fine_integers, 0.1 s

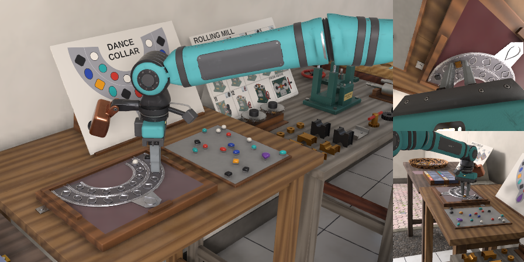R 812 226 865, 0 0 -100, -44 90 0, 20. Camera 255 1126 1450, 40 -81 -43, -89 -45 1
81219,22598,86540,-7099,30586,49,1976

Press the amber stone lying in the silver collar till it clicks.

81178,22514,87300,-7100,30595,49,1975
